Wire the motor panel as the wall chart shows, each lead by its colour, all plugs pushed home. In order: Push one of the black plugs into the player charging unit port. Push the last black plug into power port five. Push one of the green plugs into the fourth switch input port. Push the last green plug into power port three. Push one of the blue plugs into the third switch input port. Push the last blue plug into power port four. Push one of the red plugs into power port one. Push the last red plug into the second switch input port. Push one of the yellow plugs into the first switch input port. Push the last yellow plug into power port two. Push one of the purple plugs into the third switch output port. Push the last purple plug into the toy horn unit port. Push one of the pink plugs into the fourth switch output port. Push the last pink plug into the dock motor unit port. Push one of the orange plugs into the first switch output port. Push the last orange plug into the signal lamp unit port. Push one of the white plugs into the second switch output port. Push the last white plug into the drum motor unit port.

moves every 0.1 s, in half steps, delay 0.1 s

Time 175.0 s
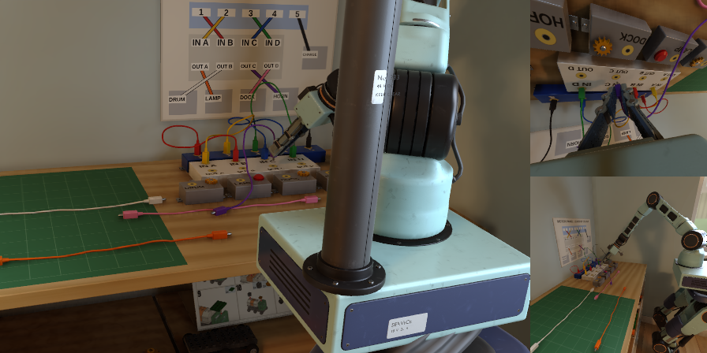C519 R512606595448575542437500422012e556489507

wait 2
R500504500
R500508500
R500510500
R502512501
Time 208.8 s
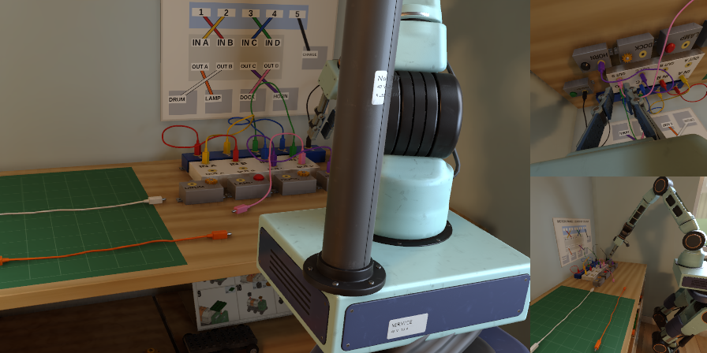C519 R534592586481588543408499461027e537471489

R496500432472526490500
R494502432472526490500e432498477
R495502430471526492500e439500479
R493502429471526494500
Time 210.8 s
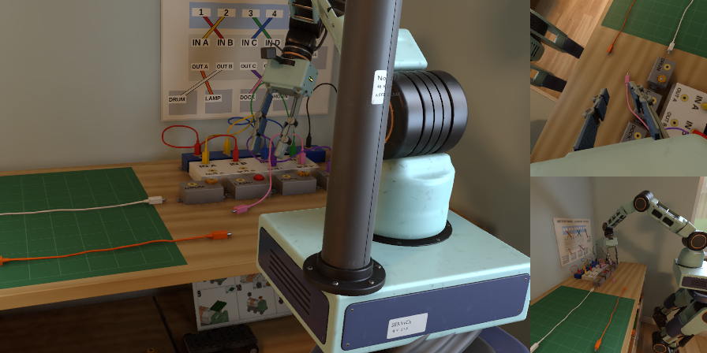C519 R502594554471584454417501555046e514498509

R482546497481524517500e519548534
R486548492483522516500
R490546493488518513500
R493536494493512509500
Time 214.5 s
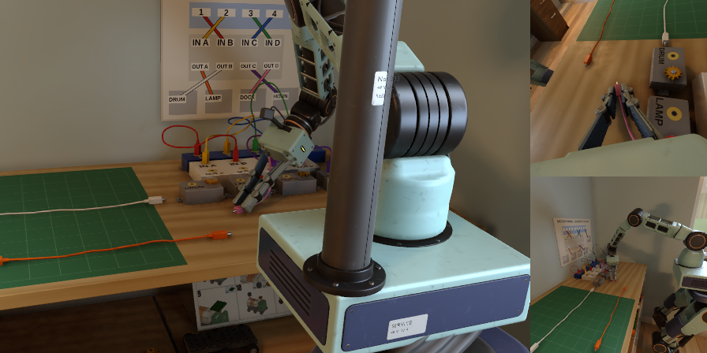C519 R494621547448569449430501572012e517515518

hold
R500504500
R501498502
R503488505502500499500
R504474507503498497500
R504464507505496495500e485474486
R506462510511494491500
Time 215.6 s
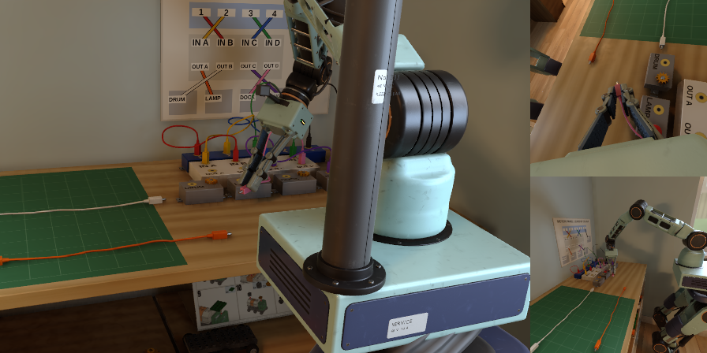C519 R497609552462582457425500566012e510500509

R508464515527484478500
R508464515527484478500
R508466515529486479500
R510466515529486479500
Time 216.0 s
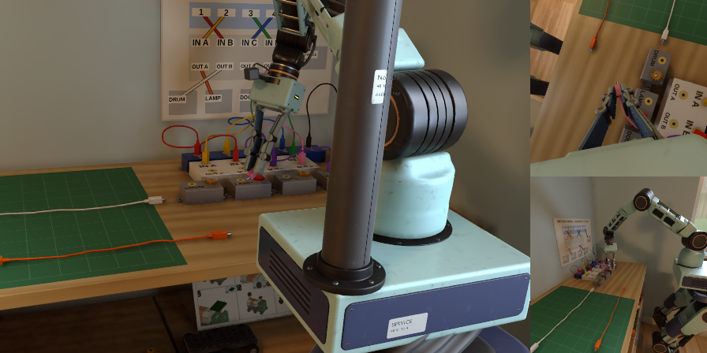C519 R499601555481594472418500557012e504489497

R510468515528486481500
R513476514530486481500
R515484513530486483500
R518494509530486483500
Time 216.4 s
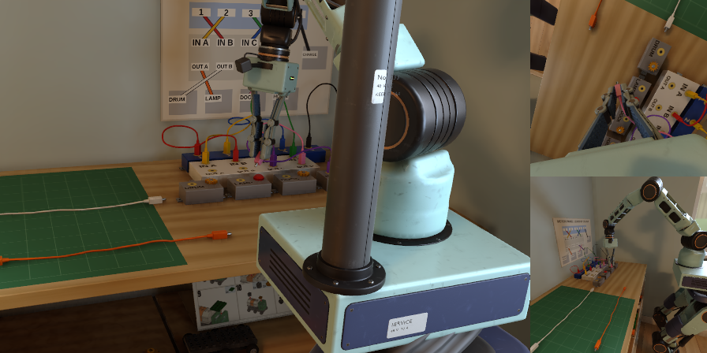C519 R502595558496600493412500548012e500481485

R523506508531486484500
R525516507533486484500
R527520508533486486500e485488458
R525522509532486488500
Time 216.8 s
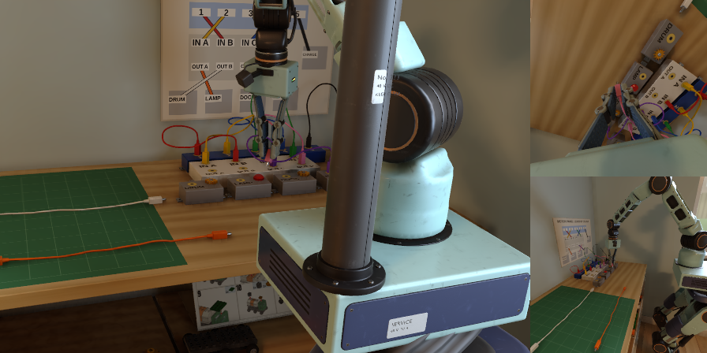C519 R506596560507598517407500538012e497477475

R524522511532486488500
R522522512532486488500
R520520516532486488500
R517516521534486491500
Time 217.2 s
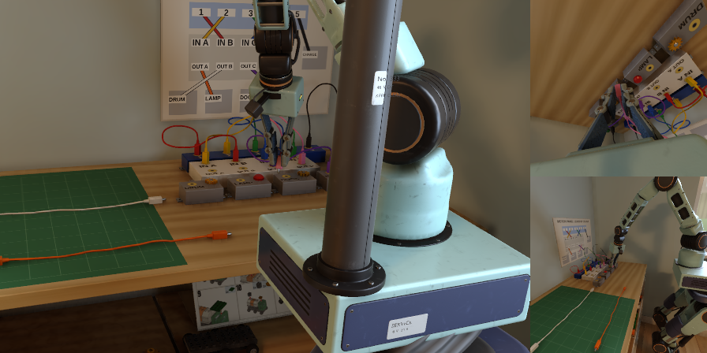C519 R512601563512590542404500527012e497475472

R513512527531488492500
R512510532526490495500
R508510538522490496500
R506508539517492499500
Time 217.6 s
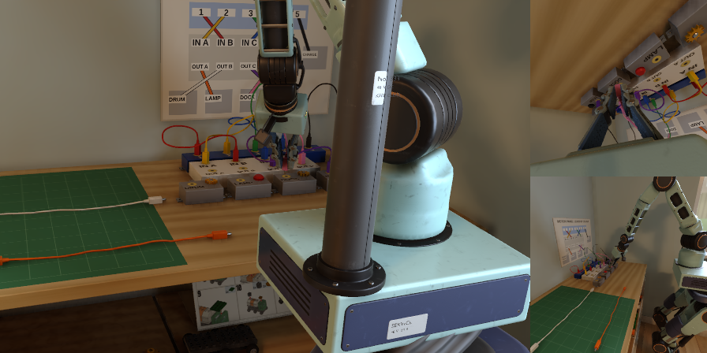C519 R514604569512578562402501518012e501477478

R504506537511496499500
R505504528
R503504519502500501500
R501502511
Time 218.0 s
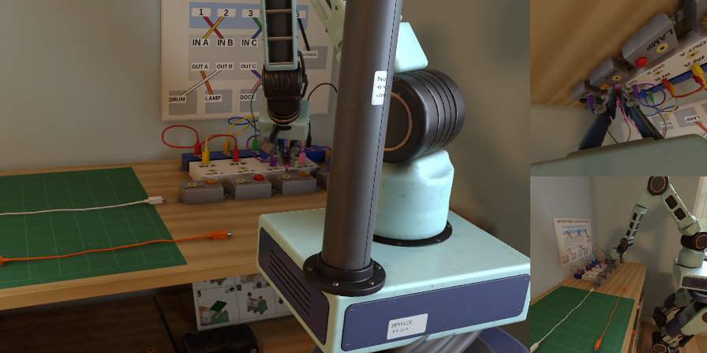C519 R515605576511574567401501515012e502479483

R501500504
hold
hold
R500502500
R499506498
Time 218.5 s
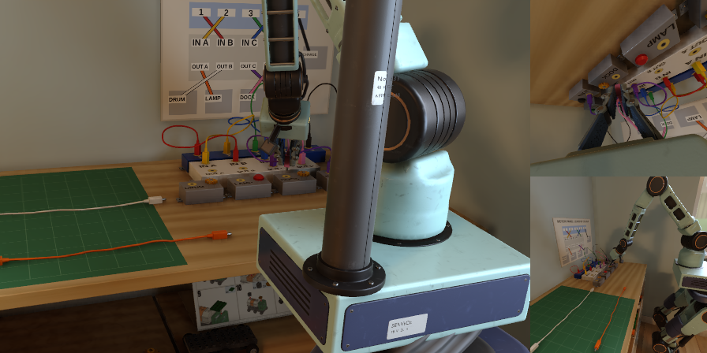C519 R515605577510573567401500515012e502479484

R499510498
R501514498
R502514501
R500512500
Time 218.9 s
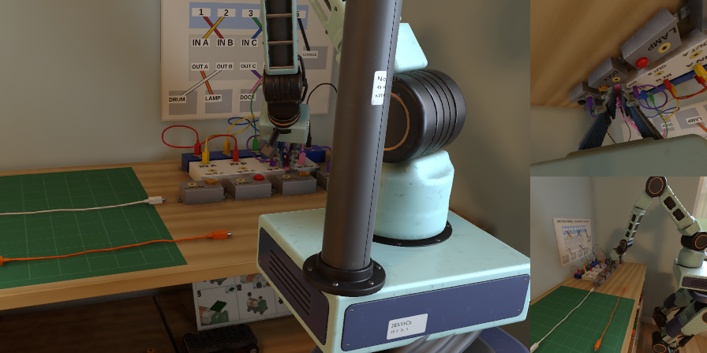C519 R515608576510573567401500515012e502481486

R499510502
R500510500
R500514500
R500518500
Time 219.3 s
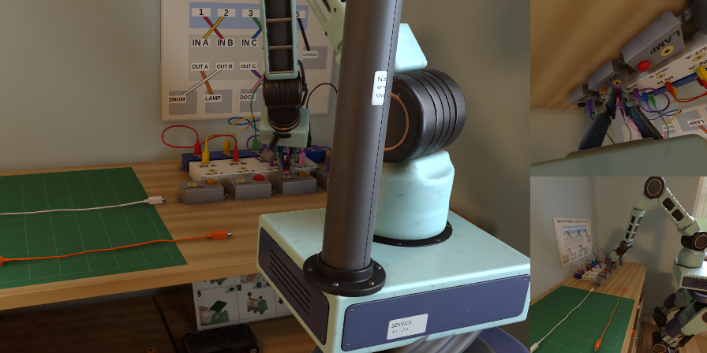C519 R515610577510573568401500515012e501482487

R500522500
R500526500
R499526502
R500522500
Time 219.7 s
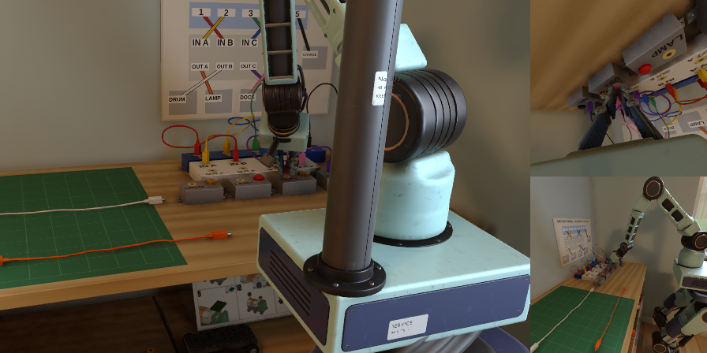C519 R515611577510572569401500515012e501483488

hold
hold
R500514500
R500506500
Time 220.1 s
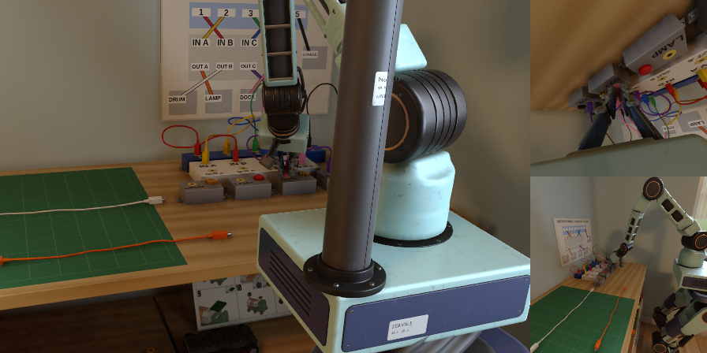C519 R515611577510572569401500515012e501483488

R500500500
R500498500
R501496498
hold
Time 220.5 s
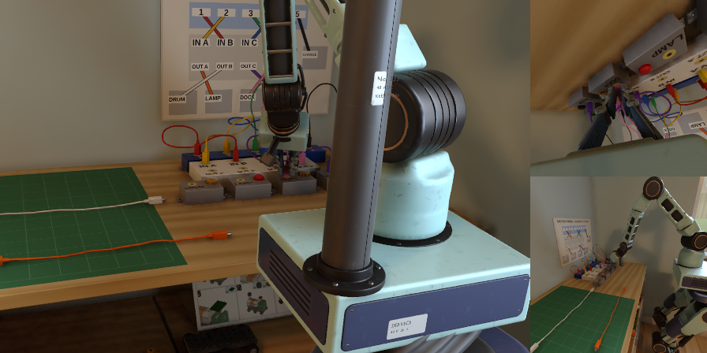C519 R515611577510573567401500515012e501483488

hold
R501496498500500500512
hold
hold
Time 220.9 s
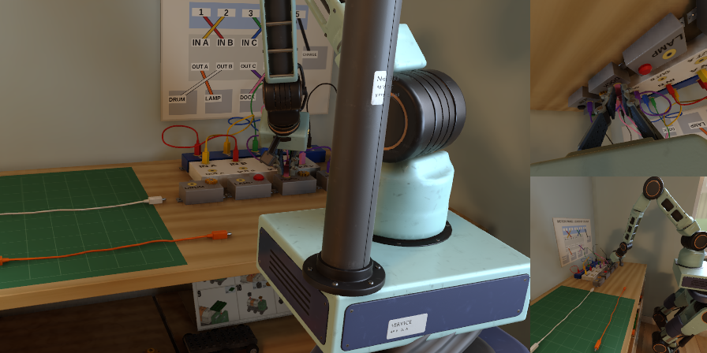C519 R515611577510573567401500515022e502482487

hold
hold
R498500499
R499496498
R500490494
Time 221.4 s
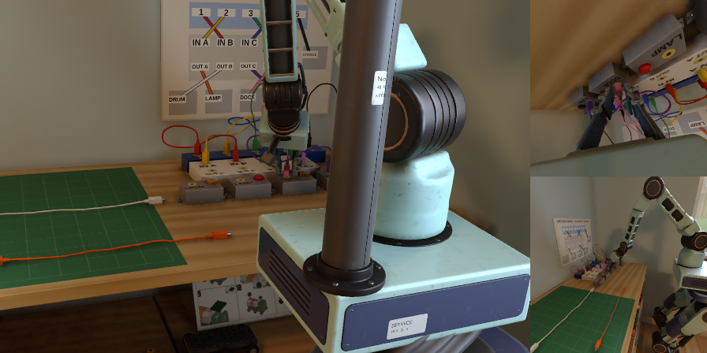C519 R515611576510573567401500515024e501482487

R499482489
R497472482500498500500
R496464478498496499500
R496458476494494500500
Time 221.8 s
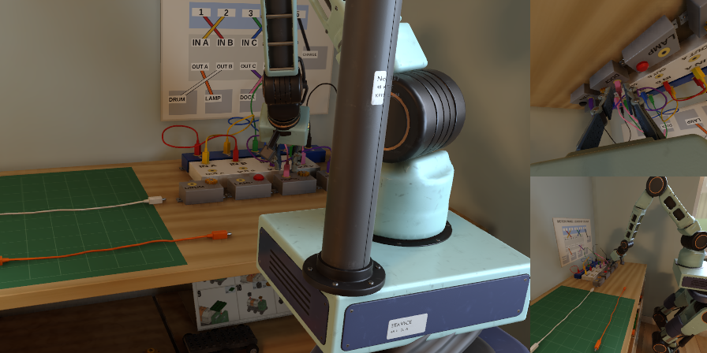C519 R515606573509574567401500514024e503477481

R496454476489490501500
R495454474487484503500
R496458470483478501500
R497468466479474500500
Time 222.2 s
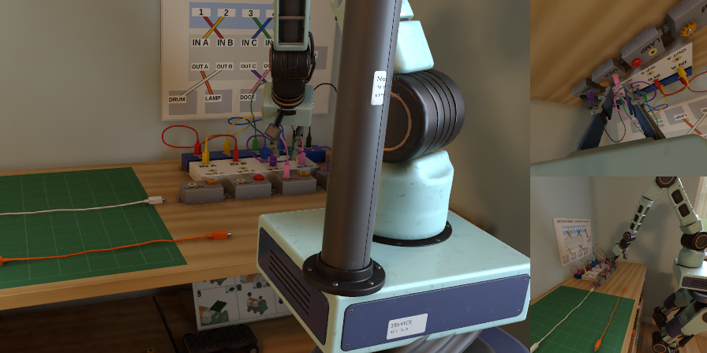C519 R514596568502579561400500504024e515467473

R496476462478472498522
R496484455476470497500
R496492447476470497500
R498498441476470495500
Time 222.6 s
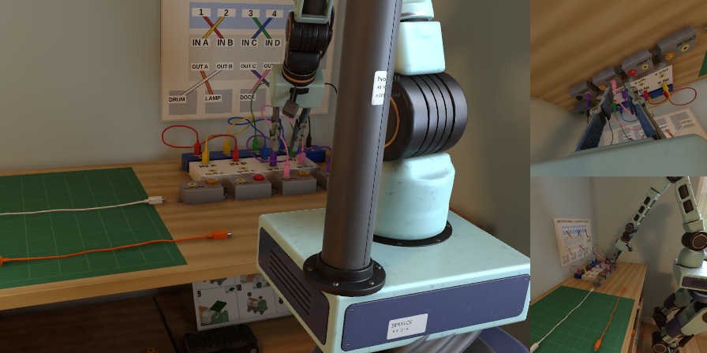C519 R513591558492588547401500483038e529462469

R494502438477470494500
R494504438477470494500
R496504439477470492500
R496504439477470492500
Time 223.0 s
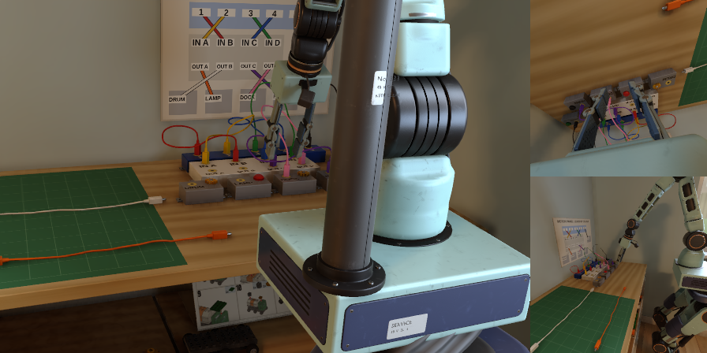C519 R512591545488595529408501461046e534460466

R494504438478470490500
R496504439478472488500
R498504439479472486500
R498504441481470486500
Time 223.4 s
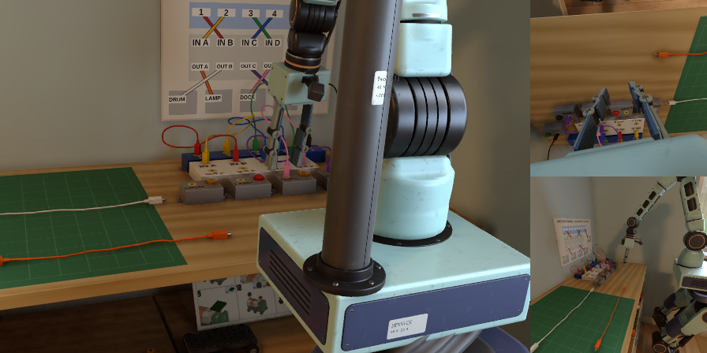C519 R511592531492599511419500441046e534459464

R495504445481470484500
R489502449482472483500
R482504462484472483500
R475504478486470484500
